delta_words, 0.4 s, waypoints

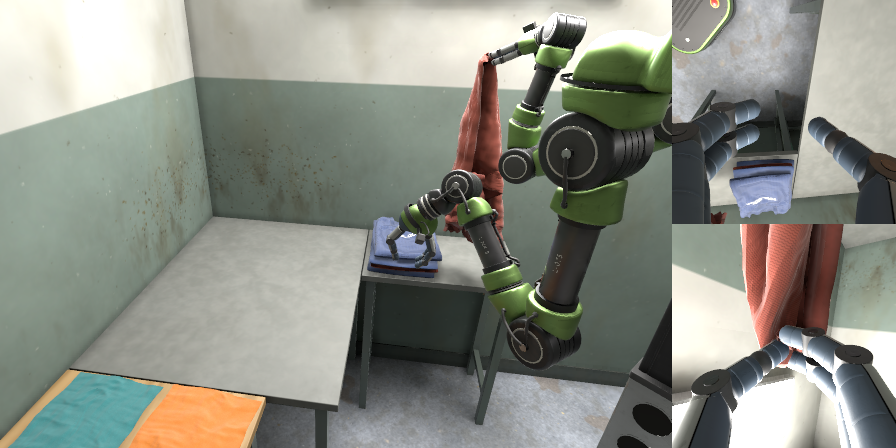R 476 109 1311, -57 42 71, -68 24 -69, 0, tips 0 -5 144, 12 5 147, -12 7 146. L 191 549 888, -11 98 13, -97 -13 18, 40, tips 0 29 145, 12 -28 146, -12 -28 146. Base. Camera 1760, 1 46 89, 100 -2 0

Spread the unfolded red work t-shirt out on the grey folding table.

R right 7 up 1 near 1 tipaway 0t500529480i500475485m500476487 L right 5 up 2 near 1 tipaway 0 open 1t500500500i500500500m500500500 B497449608
